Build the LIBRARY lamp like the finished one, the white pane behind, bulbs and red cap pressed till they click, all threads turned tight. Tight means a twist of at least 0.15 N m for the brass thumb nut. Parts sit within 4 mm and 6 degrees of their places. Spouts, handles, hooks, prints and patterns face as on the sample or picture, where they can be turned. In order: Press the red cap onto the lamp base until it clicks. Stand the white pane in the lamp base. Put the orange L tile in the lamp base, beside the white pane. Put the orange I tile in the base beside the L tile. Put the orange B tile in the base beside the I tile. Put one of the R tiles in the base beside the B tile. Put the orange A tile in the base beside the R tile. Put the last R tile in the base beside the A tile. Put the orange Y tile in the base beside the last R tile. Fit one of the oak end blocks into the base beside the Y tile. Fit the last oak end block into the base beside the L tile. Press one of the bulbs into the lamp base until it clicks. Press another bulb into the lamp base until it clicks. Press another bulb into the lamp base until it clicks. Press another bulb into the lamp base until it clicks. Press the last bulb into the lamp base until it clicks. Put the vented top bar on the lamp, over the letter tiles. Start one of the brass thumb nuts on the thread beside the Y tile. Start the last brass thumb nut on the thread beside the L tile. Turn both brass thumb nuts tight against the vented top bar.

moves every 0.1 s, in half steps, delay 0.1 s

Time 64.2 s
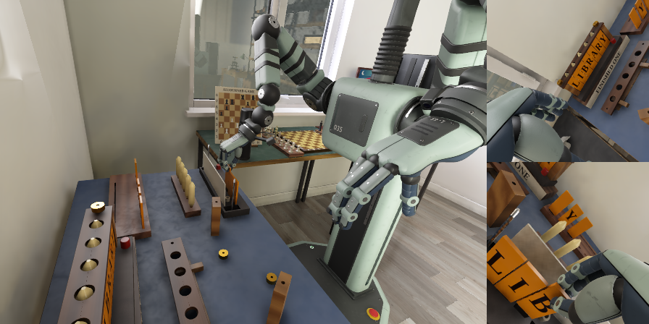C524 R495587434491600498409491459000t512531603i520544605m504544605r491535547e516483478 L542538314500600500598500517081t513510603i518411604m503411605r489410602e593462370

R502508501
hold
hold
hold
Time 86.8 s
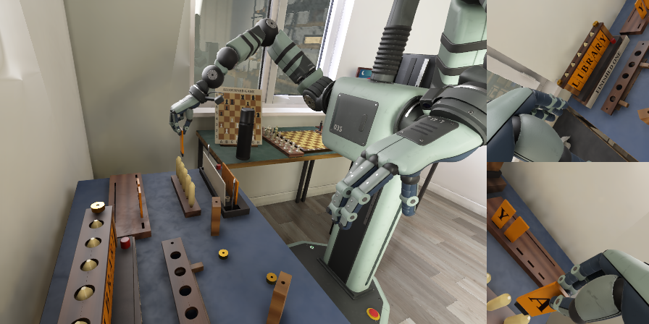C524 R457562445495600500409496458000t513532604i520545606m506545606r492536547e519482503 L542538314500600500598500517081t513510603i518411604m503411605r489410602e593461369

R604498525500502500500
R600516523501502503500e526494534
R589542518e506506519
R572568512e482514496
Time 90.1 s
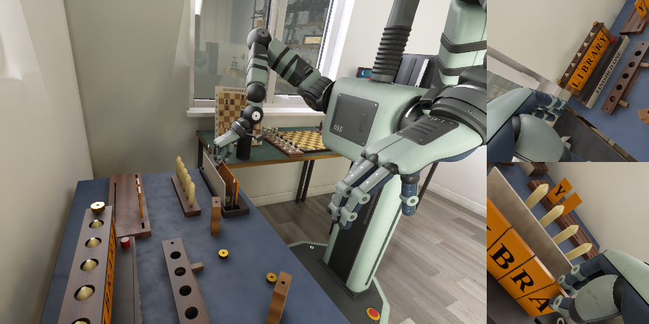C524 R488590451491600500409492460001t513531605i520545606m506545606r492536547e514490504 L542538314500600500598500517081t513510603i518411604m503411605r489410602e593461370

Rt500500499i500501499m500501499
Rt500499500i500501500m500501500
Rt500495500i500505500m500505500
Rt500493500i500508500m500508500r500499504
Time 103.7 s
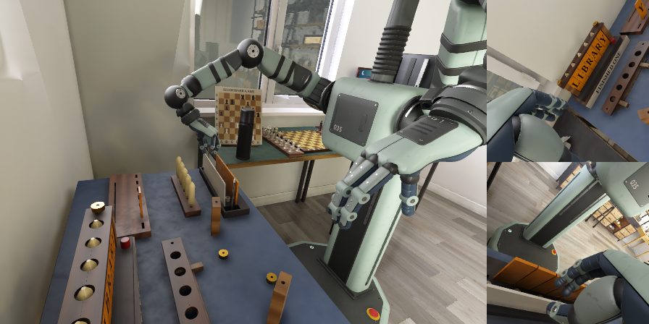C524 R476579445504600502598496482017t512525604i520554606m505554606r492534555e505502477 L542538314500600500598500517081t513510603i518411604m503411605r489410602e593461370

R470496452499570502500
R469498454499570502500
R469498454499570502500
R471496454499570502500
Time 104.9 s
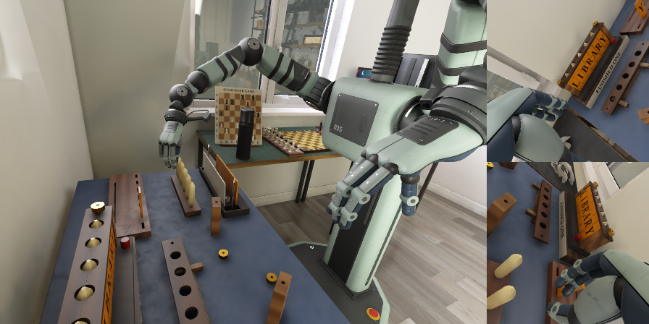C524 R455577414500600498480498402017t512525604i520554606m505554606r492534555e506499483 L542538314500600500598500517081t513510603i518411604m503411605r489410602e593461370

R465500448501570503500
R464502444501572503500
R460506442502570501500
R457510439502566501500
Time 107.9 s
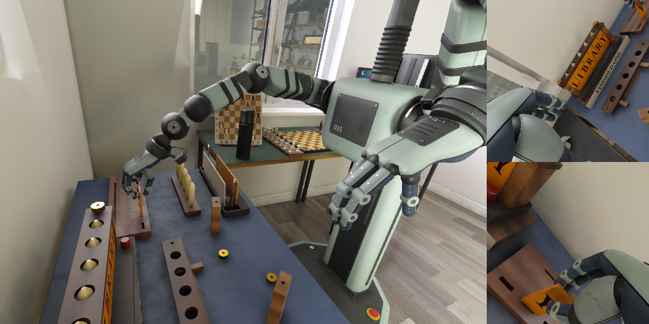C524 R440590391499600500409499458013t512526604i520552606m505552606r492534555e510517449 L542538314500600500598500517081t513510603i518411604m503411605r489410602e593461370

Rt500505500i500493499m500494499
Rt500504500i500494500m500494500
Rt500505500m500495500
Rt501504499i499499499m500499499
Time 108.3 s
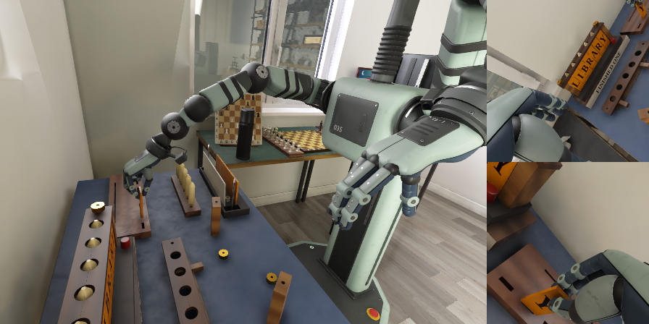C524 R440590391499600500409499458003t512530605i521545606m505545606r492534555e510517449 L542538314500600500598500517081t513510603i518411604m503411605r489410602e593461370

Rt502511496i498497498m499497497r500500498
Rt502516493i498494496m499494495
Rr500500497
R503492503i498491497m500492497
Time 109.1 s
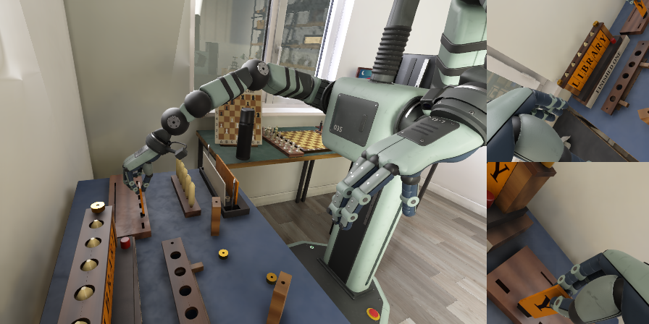C524 R440587391499600500409499458000t512532604i520544605m506545605r492534551e511515449 L542538314500600500598500517081t513510603i518411604m503411605r489410602e593461370

Rm499493496r500500498
hold
R501498503
Rr500501498
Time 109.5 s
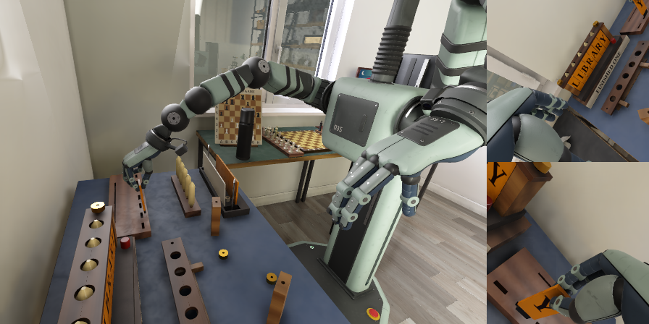C524 R440585391499600500409499458000t512532604i520544606m506545605r492534549e511513449 L542538314500600500598500517081t513510603i518411604m503411605r489410602e593461370

R503488505
R505472510
R513454525499502502500
R524438546r500501500
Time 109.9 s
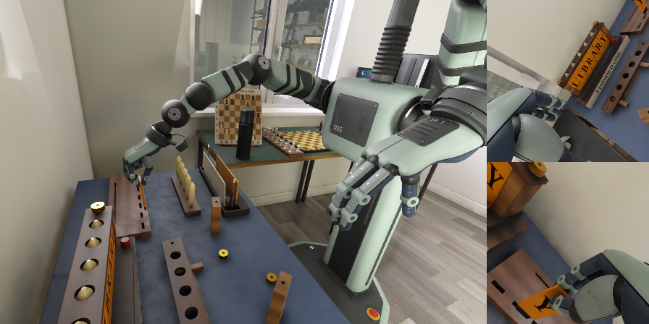C524 R440581393499600500409499458000t512532604i520544606m506545605r492535547e511511450 L542539314500600500598500517081t513510603i518411604m503411605r489410602e593461370

R536436567
R545446581497502501500e500428593
R548458588e505440599
R551468591499502502500e512450597
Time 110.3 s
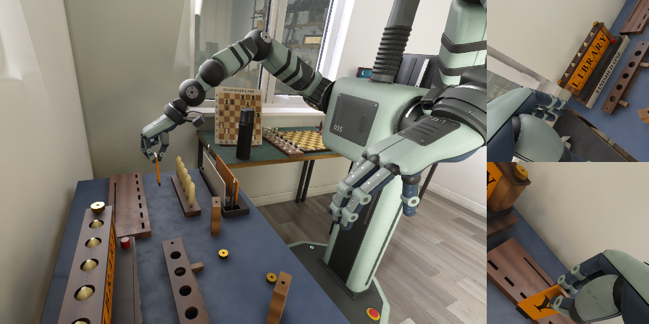C524 R447570405497600499409497459000t512532604i520544606m506545605r492536547e511494466 L542538314500600500598500517081t513510603i518411604m503411605r489410602e593461370

R553474594
R553476594499502502500
R553480594
R552484596500502500500
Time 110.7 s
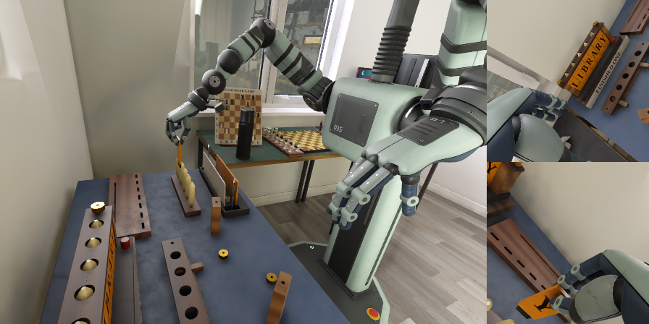C524 R459563427495600498408495461000t512532604i520544606m506545605r492536547e515484488 L542538314500600500598500517081t513510603i518411604m503411605r489410602e593462370

R552490596501502503500
R555496595501502503500
R555506595499502502500
R553516592499502502500e533532602
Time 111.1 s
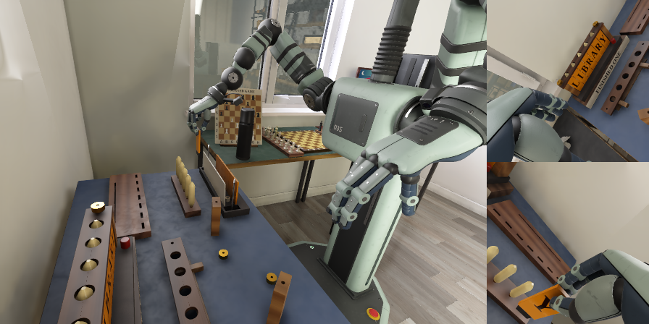C524 R470562448493600499408493462000t512532604i520544606m506545605r492536547e523481509 L542538314500600500598500517081t513510603i518411604m503411605r489410602e593462370

R550534582499502502500
R543558572
R533574551500502500500
R523578527
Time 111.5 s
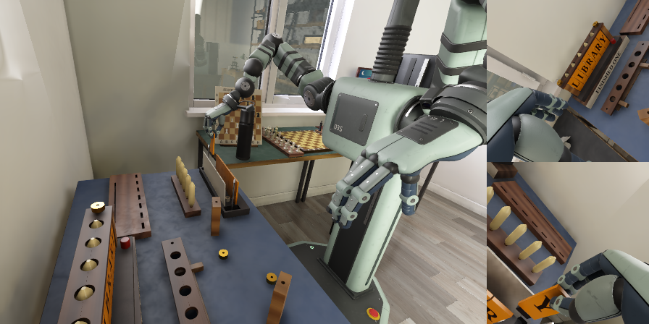C524 R478570464491600498407491463000t512532604i520544606m506545605r492536547e529491530 L542538314500600500598500517081t513510603i518411604m503411605r489410602e593461369

R513568511502502501500
R506548502
R503526499
hold
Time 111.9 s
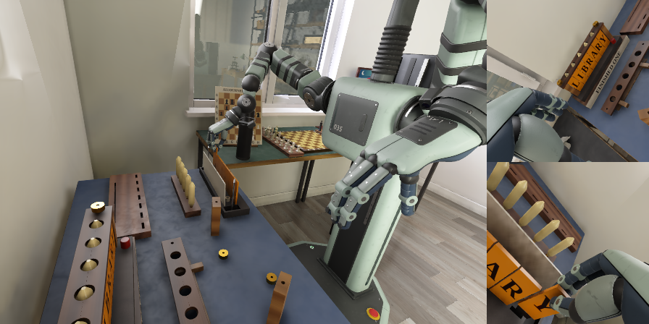C524 R481584467491600499407491464000t512532604i520544606m506545605r492536547e526500533 L542538314500600500598500517081t513510603i518411604m503411605r489410602e593461369

R502500501
hold
R502498501
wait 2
R503498499
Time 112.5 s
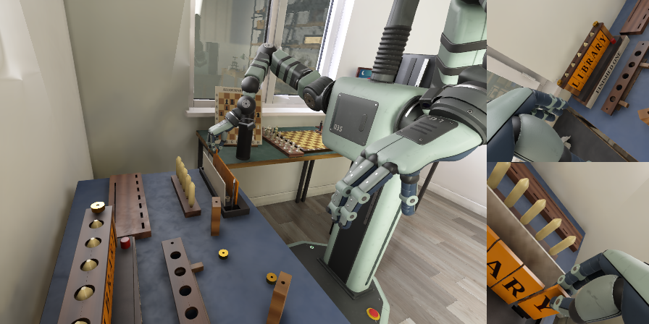C524 R481586467491600499407491464000t512532604i520544606m506545605r492536547e525500533 L542538314500600500598500517081t513510603i518411604m503411605r489410602e593461369

R501498496
R501498498499500502500
hold
hold
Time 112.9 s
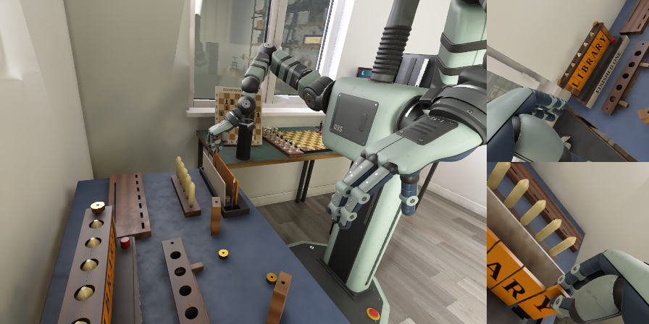C524 R481586467491600498407491464000t512532604i520544606m506545605r492536547e525500532 L542538314500600500598500517081t513510603i518411604m503411605r489410602e593461369

R504500499
R505504497499500497500
R504510499
R502516501
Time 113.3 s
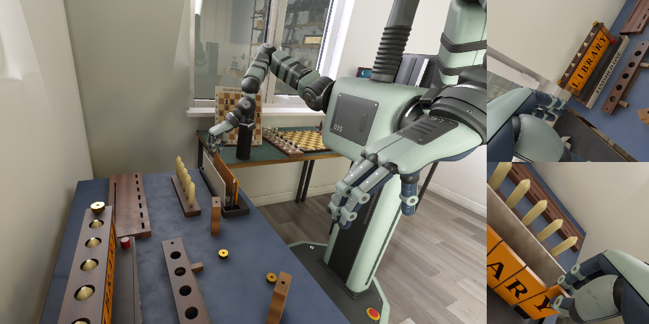C524 R481586467491600498407491464000t512532604i520544606m506545605r492536547e525501532 L542538314500600500598500517081t513510603i518411604m503411605r489410602e593461369

R502518501t501514495i498493497
R502516501
R502508501
hold
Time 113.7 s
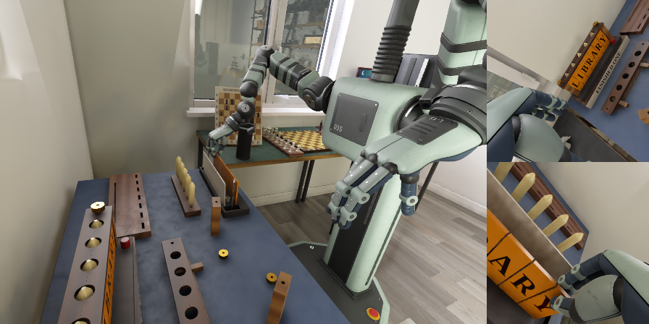C524 R481590467492600498407492464000t512532604i520544605m506545605r492536547e523503532 L542538314500600500598500517081t513510603i518411604m503411605r489410602e593461369

hold
Rt501511496i499495498m499494497
Rt500504499i500498499m500498499
Rt500499500i500501500m500501500
hold
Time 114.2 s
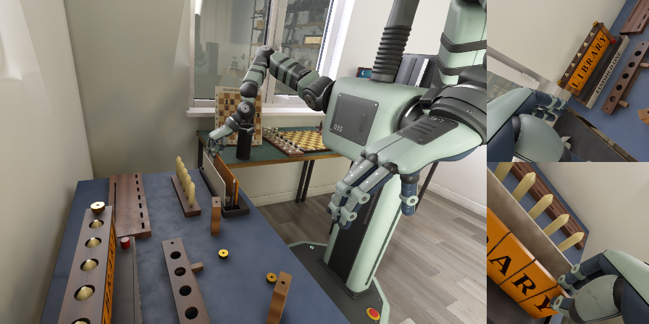C524 R481590467492600498407491464000t512532604i520545605m506545605r492536547e523503532 L542538314500600500598500517081t513510603i518411604m503411605r489410602e593461369

Rt500499500m500501500
Ri500501500
Rt500497500i500503500m500503500
Rt500493500i500508500m500507500r500499502
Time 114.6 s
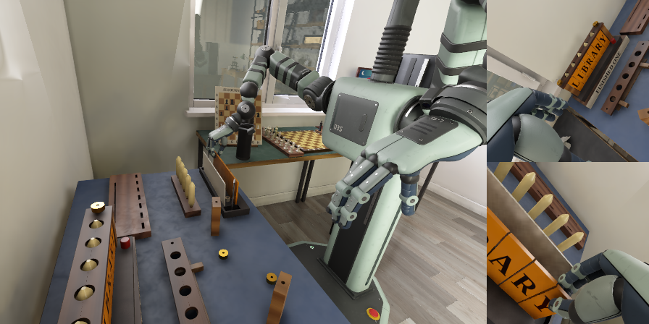C524 R481590467492600498407491464004t512530605i520546606m506547606r492536547e523503532 L542538314500600500598500517081t513510603i518411604m503411605r489410602e593461369

Rt500491500i500510500m500510500r500499504
Rt501489500i500511500m500511500r500499504
Ri500509500m499509500r500500504
Rt500496500i500505500r500500504
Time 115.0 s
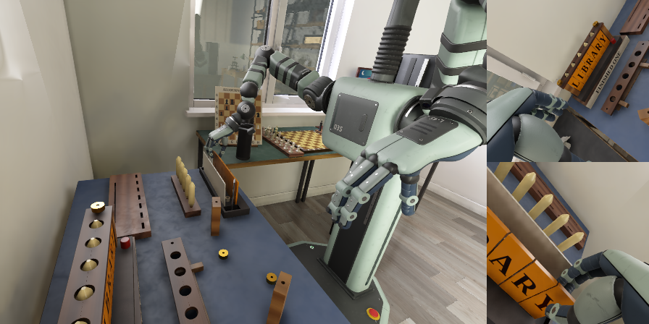C524 R482590467492600498407491464023t512521605i520556606m506557606r492535550e523503532 L542538314500600500598500517081t513510603i518411604m503411605r489410602e593461369

Rt500499500r500500504
Rr500500505
R497498501
R497486501r500500504
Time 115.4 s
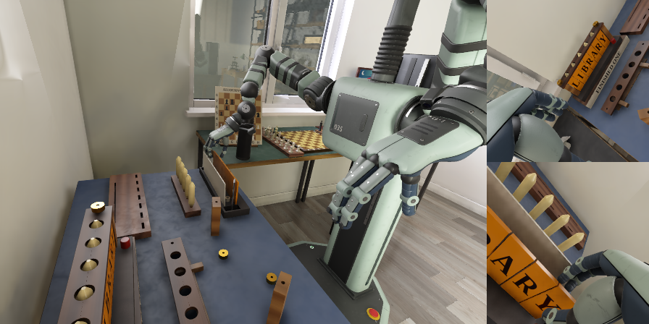C524 R482590467492600498407491464032t513517605i520561606m505562606r492533554e523503532 L542538314500600500598500517081t513510603i518411604m503411605r489410602e593461369

R498472499
R502458488e506472489
R505450472500502500500r500500499e497454465
R508456444501504498500r500500498e478432416
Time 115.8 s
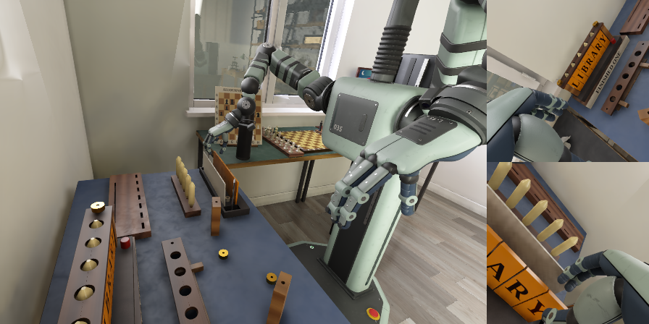C524 R481585466492600498407491464032t513517605i520561606m505562606r492533558e524499531 L542538314500600500598500517081t513510603i518411604m503411605r489410602e593461369

R511470417501506496500e465426374
R514484403501508496500e465440355
R515492400501508498500e474458354
R514496401501508498500e484472360
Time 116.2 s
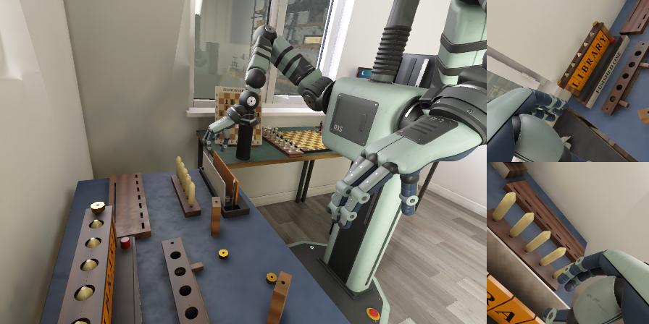C524 R483579453493600499406493468032t513517605i520561606m505562606r492533556e519485508 L542538314500600500598500517081t513510603i518411604m503411605r489410602e593462370

R514498403501510498500e494486369
R513500401499510496500
R513500401499510496500
R512500403501510498500
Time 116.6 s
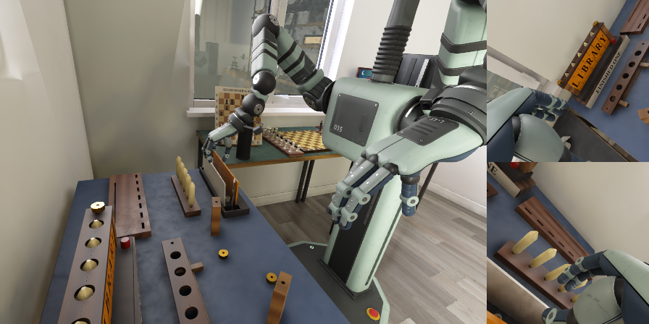C524 R486578428495600500403496475032t513517605i520561606m505562606r492533556e517481479 L542538314500600500598500517081t513510603i518411604m503411605r489410602e593461370

R512502403501508498500
R512506403499508497500
R511506405499508497500
R511510411501506498500
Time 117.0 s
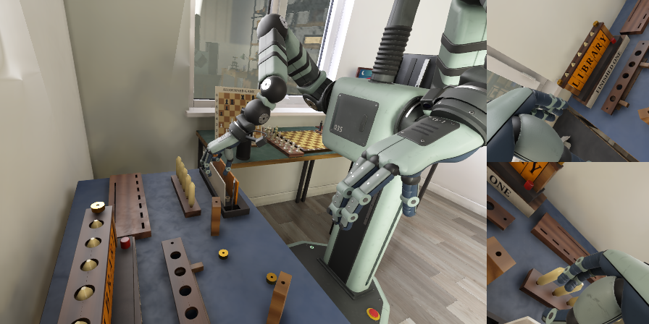C524 R489579406498600500402498482032t513517605i520561606m505562606r492533556e521484458 L542538314500600500598500517081t513510603i518411604m503411605r489410602e593461370

R510514421500504500500
R507522449
R503524480498502499500
R501514498
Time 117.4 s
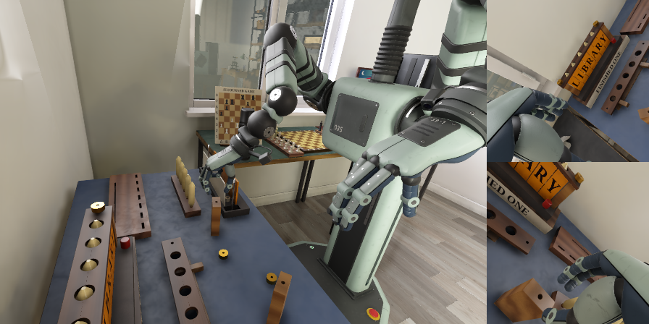C524 R491583389499600500401499485032t513517605i520561606m505562606r492533556e525491443 L542539313500600500598500517081t513510603i518411604m503411605r489410602e593461370

R501504503
hold
hold
hold
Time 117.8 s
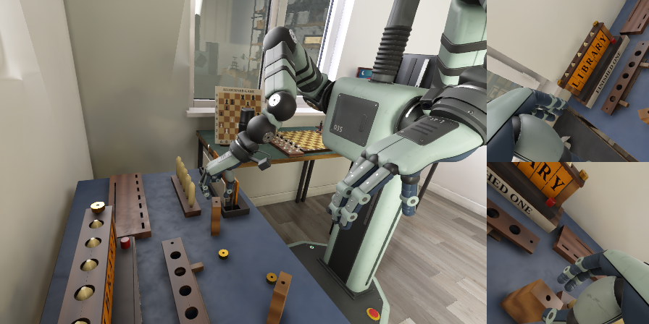C524 R491585389499600500401499486032t513517605i520561606m505562606r492533556e525493442 L542538314500600500598500517081t513510603i518411604m503411605r489410602e593461370

hold
R499498504
R498498506
hold
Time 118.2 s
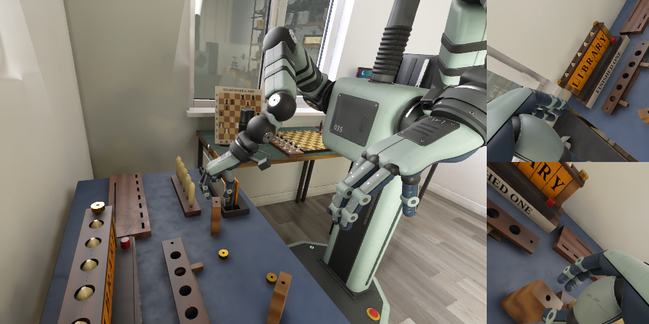C524 R491585389499600500401499486032t513517605i520561606m505562606r492533556e525493442 L542538314500600500598500517081t513510603i518411604m503411605r489410602e593461370

hold
hold
R502512501t500498500i500502500m500502500
R504524501499500502500
R504530501
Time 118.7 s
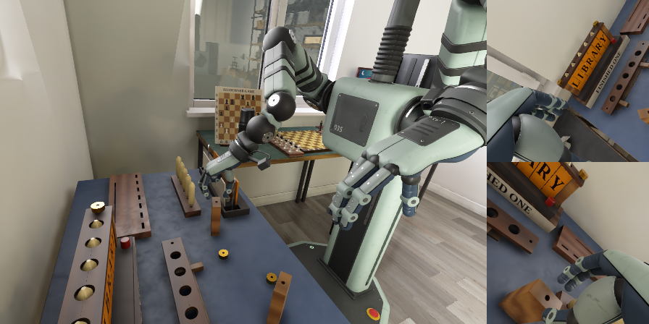C524 R491586389499600500401499486033t513517605i520562606m505562606r492533556e524493442 L542538314500600500598500517081t513510603i518411604m503411605r489410602e593461370

R501528503
R501524503
R501518503
R501508503
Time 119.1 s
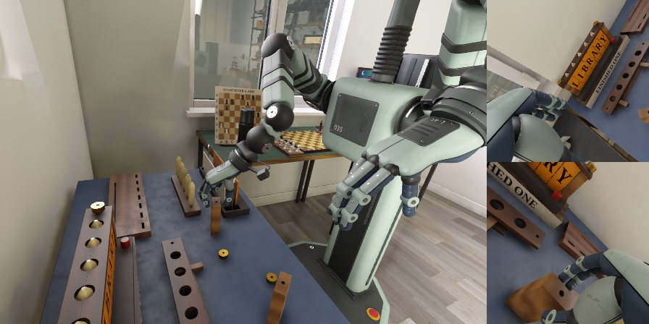C524 R491592389499600500401499486036t512515605i520563606m505564606r492533556e524497440 L542539314500600500598500517081t513510603i518411604m503411605r489410602e593461370

hold
hold
Rt501508500i498497500m498497501
hold
Rt501508500
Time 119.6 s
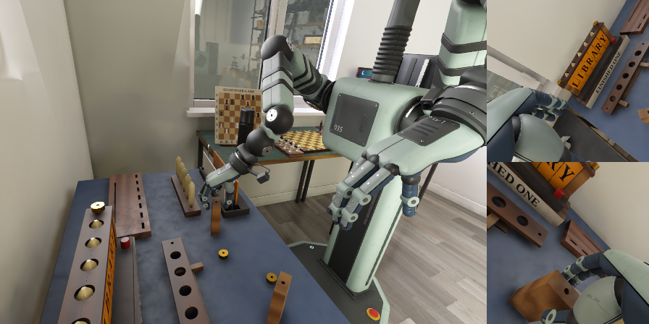C524 R491593389499600500401499486034t513517605i519562606m505563606r492533556e524498439 L542538314500600500598500517081t513510603i518411604m503411605r489410602e593461370

Rt501507500i500497501m500496500
Rm500496500
Rt500503500i500497500m500495499
Ri499495499m500495499
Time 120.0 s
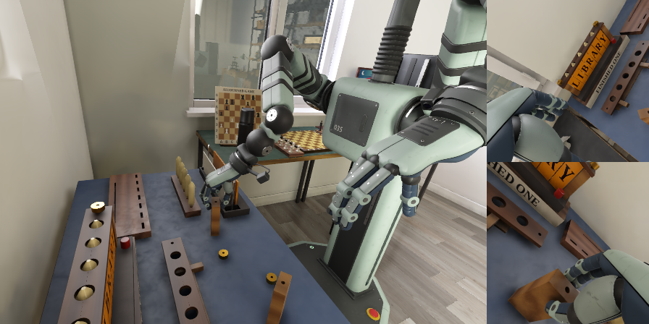C524 R491593389499600500401499486021t514526605i518559606m503559607r492533556e524498439 L542538314500600500598500517081t513510603i518411604m503411605r489410602e593461370

Rt500504499i499494499m500495499
Rt499504499m500495499
Rm500495499
Rt499505498m500495498
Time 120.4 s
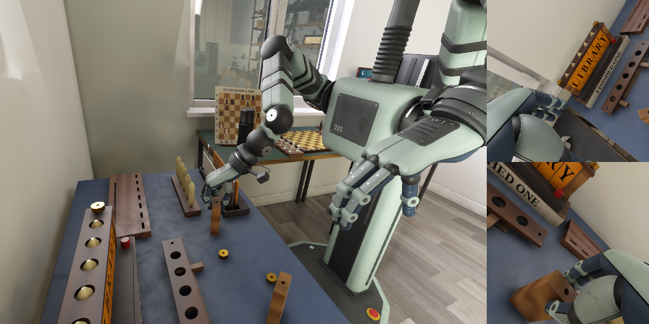C524 R491593389499600500401499486019t514525605i518556606m503556606r492533556e524498440 L542538314500600500598500517081t513510603i518411604m503411605r489410602e593461370

Rt499507498
Rt499509498
R501492503
R501484503
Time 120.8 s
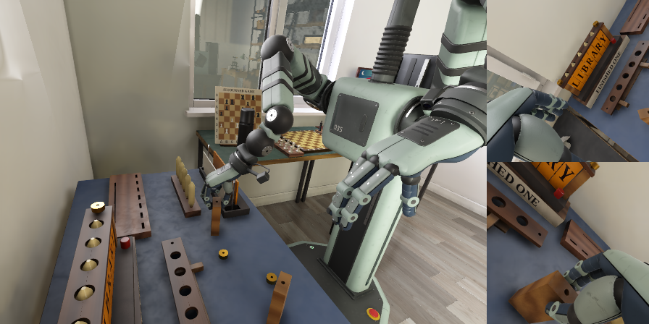C524 R491593389499600500401499486018t513525605i517555606m503555606r492533556e524498440 L542538314500600500598500517081t513510603i518411604m503411605r489410602e593461370

R499478502
R501480503
R502488501
R502494501
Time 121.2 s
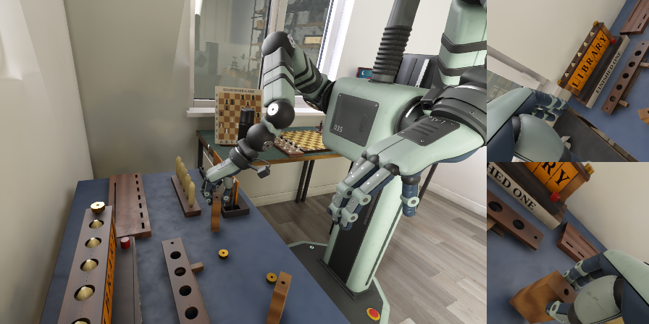C524 R491590389499600500401499486018t513525605i517556606m503555606r492533556e524496441 L542538314500600500598500517081t513510603i518411604m503411605r489410602e593461370

hold
R501498503
R501496503500498500500
R501482504500494500500
R499462508500488500500e492478529
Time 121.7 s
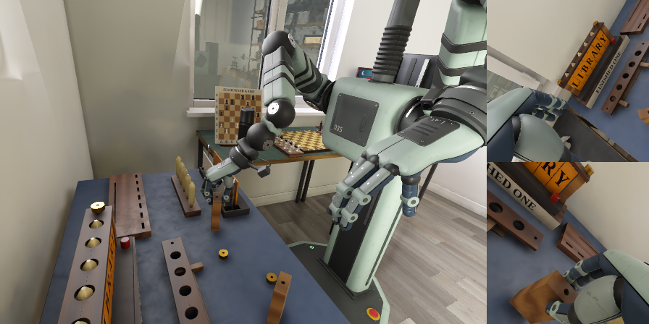C524 R491589389499600500401499486018t513525605i517556606m503555606r492533556e524495441 L542538314500600500598500517081t513510603i518411604m503411605r489410602e593461370

R497440520500476500500e487456557
R493426538498464499500
R489424557499456497500
R487432576499450497500
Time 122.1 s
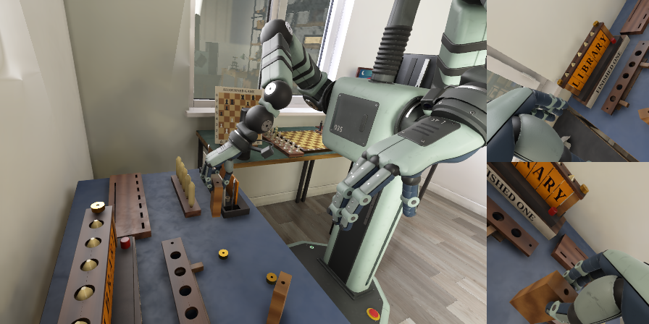C524 R490578393499600499405499469018t513525605i517556606m503555606r492533556e522486452 L542538314500600500598500517081t513510603i518411604m503411605r489410602e593461370

R486444586499444497500
R484456592498440499500
R483464594498436499500
R482470595498434499500
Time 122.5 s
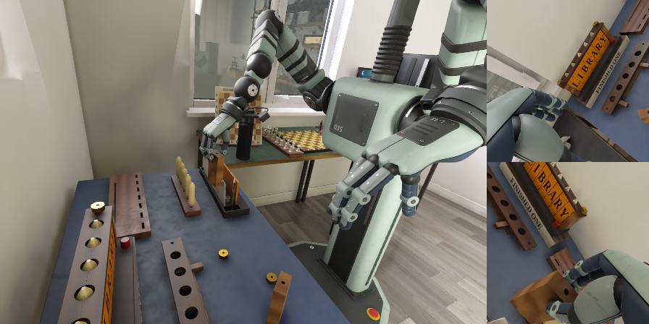C524 R487565410500600499425499434018t513525605i517556606m503555606r492533556e519479484 L542538314500600500598500517081t513510603i518411604m503411605r489410602e593461369

R482476597500434500500
R481480599500434500500e512538601
R479482599501436498500e514534578
R479484599503436499500e512524553
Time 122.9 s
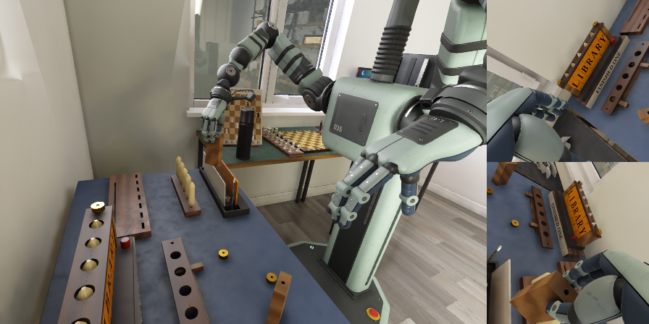C524 R483560431501600499465499406018t513525605i517556606m503555606r492533556e521485513 L542538314500600500598500517081t513510603i518411604m503411605r489410602e593461369

R481484599502438501500e511510529
R481486599502442501500
R481488599502446501500
R482492597503452499500
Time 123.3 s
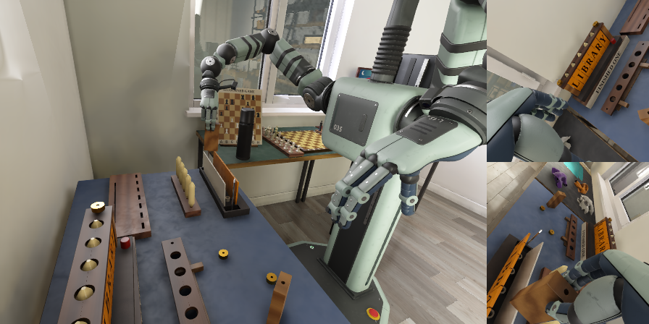C524 R478557453502600500510500400018t513525605i517556606m503555606r492533556e524488521 L542538314500600500598500517081t513510603i518411604m503411605r489410602e593461369

R486498586503460499500
R487506570502470501500
R493516540502484501500
R500522513
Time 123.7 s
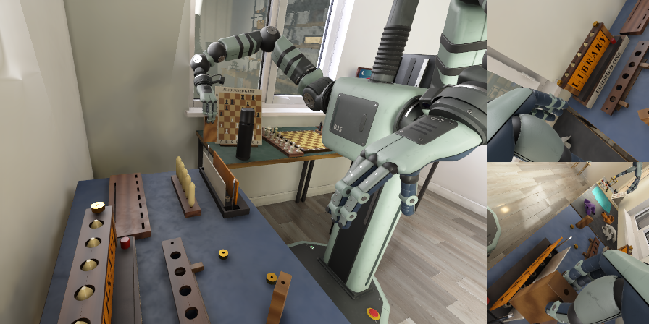C524 R475557470502600500537500407018t513525605i517556606m503555606r492533556e524486519 L542538314500600500598500517081t513510603i518411604m503411605r489410602e593461369

R502514501
R503504499502500501500
hold
hold
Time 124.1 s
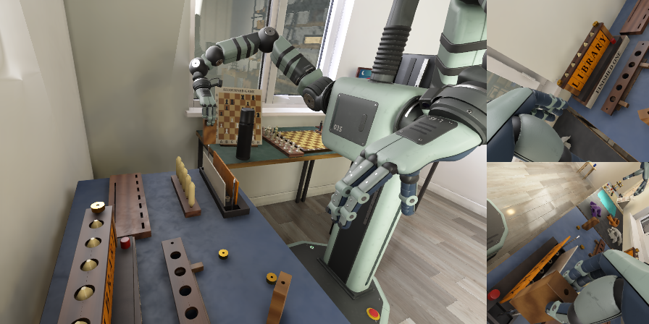C524 R474560473502600501541500409018t513525605i517556606m503555606r492533556e523487518 L542538314500600500598500517081t513510603i518411604m503411605r489410602e593461370

hold
hold
R503498499
R505498497
hold
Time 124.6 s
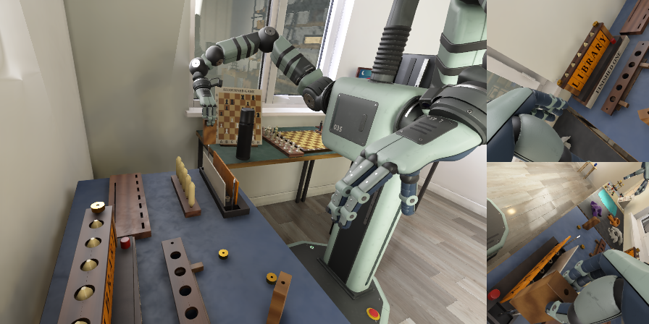C524 R474561473502600502541501409018t513525605i517556606m503555606r492533556e523487518 L542538314500600500598500517081t513510603i518411604m503411605r489410602e593461370

hold
hold
R501500498
R501502498500502500500
R501506498
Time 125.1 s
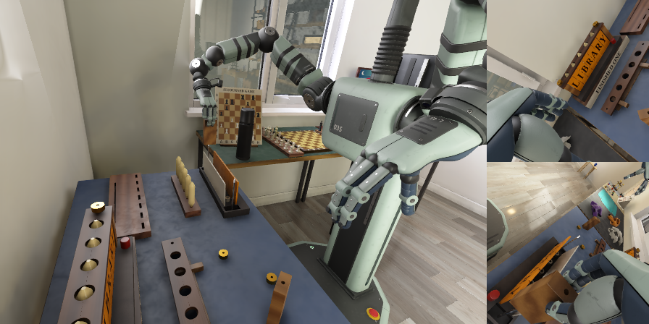C524 R474561472502600502541501409018t513525605i517556606m503555606r492533556e523487518 L542538314500600500598500517081t513510603i518411604m503411605r489410602e593461370

R503508499
R503510499
R504508499
hold
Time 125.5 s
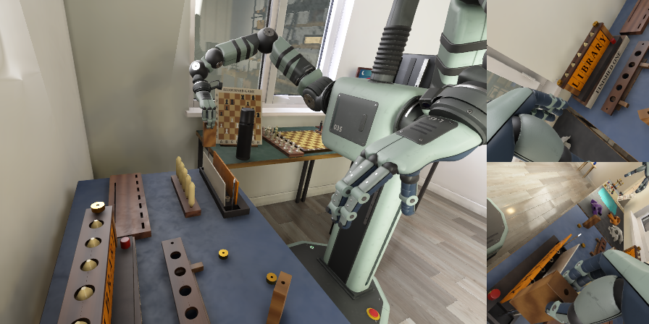C524 R474563472502600502540501408018t513525605i517556606m503555606r492533556e522488518 L542538314500600500598500517081t513510603i518411604m503411605r489410602e593461370

R502500501
hold
hold
R503512499
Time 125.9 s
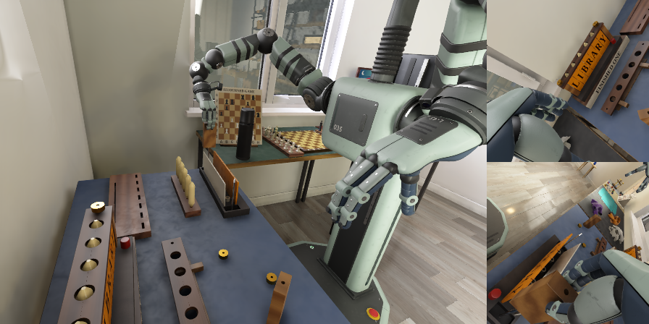C524 R474564472502600502540501408018t513525605i517556606m503555606r492533556e522488518 L542538314500600500598500517081t513510603i518411604m503411605r489410602e593461370

R503530499500498500500
R502542501
R502546501500498500500
R502548501
